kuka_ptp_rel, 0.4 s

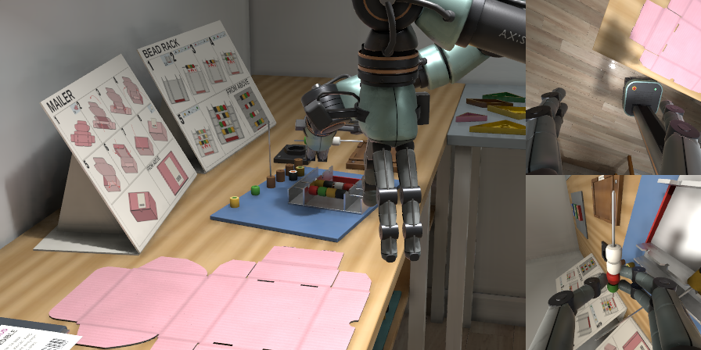R joints -4 2 74 -60 -83 -68, 356 -452 108, -5 -87 -49, 9 48 -87, 11, tips 0 -15 145, 12 14 146, -12 13 147. L joints -1 36 115 38 -109 105, 396 364 261, 0 0 -100, 0 -100 0, 126, tips 0 75 145, 12 -74 147, -12 -74 147. Torso joints 931. Base. Camera 586 1206 599, -7 -95 -32, -100 8 -2

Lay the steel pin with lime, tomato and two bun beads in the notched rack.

R: PTP_REL {A1 3.98, A2 8.07, A3 5.85, A4 30.51, A5 -14.04, A6 12.89}
R: GRIP(0.0)
L: PTP_REL {A1 -0.12, A2 0.14, A3 0.12, A4 0.13, A5 0.09, A6 0.11}
